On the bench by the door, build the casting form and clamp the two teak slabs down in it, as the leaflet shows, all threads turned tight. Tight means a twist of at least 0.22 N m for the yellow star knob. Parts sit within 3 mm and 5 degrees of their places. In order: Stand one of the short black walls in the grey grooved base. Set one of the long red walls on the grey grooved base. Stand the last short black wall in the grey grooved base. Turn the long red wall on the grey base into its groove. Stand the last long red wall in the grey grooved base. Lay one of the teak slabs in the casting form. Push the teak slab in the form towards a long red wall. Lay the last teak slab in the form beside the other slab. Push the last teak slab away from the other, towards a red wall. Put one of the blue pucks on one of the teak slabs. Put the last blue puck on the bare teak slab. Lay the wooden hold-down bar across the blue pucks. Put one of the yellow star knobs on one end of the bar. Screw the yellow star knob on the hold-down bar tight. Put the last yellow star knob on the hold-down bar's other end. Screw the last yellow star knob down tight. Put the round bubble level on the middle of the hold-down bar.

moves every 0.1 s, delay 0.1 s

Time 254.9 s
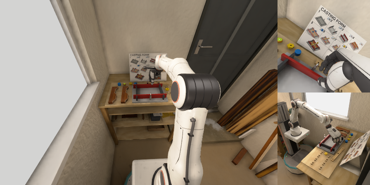C541 R528625431498600501498499600022t521544677i534589678m509586677r486556592l469556584e534541295

Rt500455502i492547502m498475454r500501501
Rt500450497i493546497m499483442r500501502
Rt501463494i493532493m501495458l501499501
Ri494515495m502499479
Rm501499491
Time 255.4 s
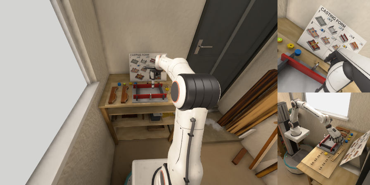C541 R528625431498600501498499600097t521486676i524647677m508562612r486557594l470555585e534541295

Rm501500493
Rm500501496
hold
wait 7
R499490499t500510502i500489502
R496481498500498500500t500515502i500483502
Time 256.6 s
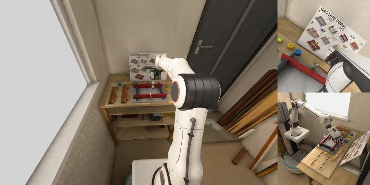C541 R528624431498600501498499600096t522486676i522646677m509562606r486557594l470555585e534541295

R487472496500493500500t500516501i500483501
R476471494500488500500t500511500i500487500
R468479492500484500500t500510499i500487500
R463490491500482500500t500512500i500486500
R462498491499481500500t500513500i500487500
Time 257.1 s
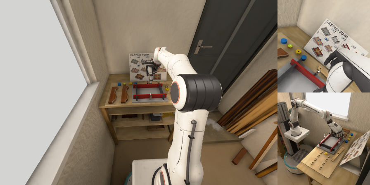C541 R515613428499600501475499597061t522508676i522620678m509562606r486557594l470555585e533540293

R462499491499480500500t500512500i500487500
R463500491500481501500t500510500i500488500
R462500491500481501500t500510500i500495500
R462500491500481501500t500510500i500496500
R462500492499481501500t500502500i500496500m500500499r500500499l500500499
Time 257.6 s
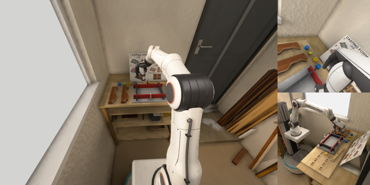C541 R496612424500600500445500583038t522524677i522606678m509562606r486557594l470555585e529542296

R463500491499481501500t500510499i501484498m500500496r500501497l500501497
R462500491500482501500t499502500i499499500m500501500r500501500l500500499
R462500491500482501500t500510499i500494499m500500499r500500499l501500499
R463500491499481501500t500498500i499508501m500500502r500500502l501500502
R463500491499481501500
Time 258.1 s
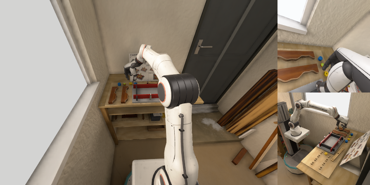C541 R475612420500600500419500559025t521533676i522598677m509562604r486557593l470555583e524547304

R463500491500481501500l500500501
R463500491500481501500m500500501
R463500491499482500500
R463500491499482500500
R463501491500481501500
